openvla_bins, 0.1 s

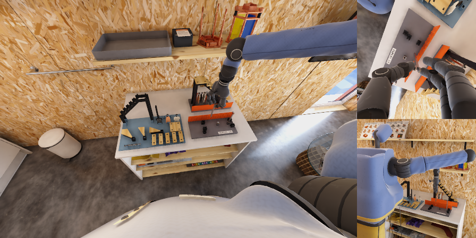R 239 -98 830, -2 53 85, -55 -71 43, 14, tips 0 -15 175, 15 24 178, -15 18 176. Head -9 52. Camera 839, 0 -62 -79

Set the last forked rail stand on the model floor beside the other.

141 135 133 128 128 128 0 128 128 128 128 128 128 128 128 128 128 128
